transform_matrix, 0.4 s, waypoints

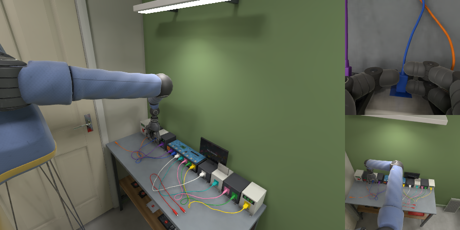R 837 10 41, -7 2 -100, 7 100 1, 6, tips 0 -15 158, 15 11 159, -15 15 160. Base. Camera 37 -882 814, 69 60 -41, 66 -75 1
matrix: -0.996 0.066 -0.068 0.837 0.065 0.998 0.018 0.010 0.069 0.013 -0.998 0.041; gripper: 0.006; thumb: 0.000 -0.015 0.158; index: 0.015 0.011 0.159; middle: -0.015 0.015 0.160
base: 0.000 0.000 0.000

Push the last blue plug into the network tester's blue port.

matrix: -0.994 0.072 -0.082 0.838 0.070 0.997 0.024 0.010 0.083 0.018 -0.996 0.041; gripper: 0.009; thumb: 0.000 -0.020 0.158; index: 0.015 0.018 0.159; middle: -0.015 0.018 0.160
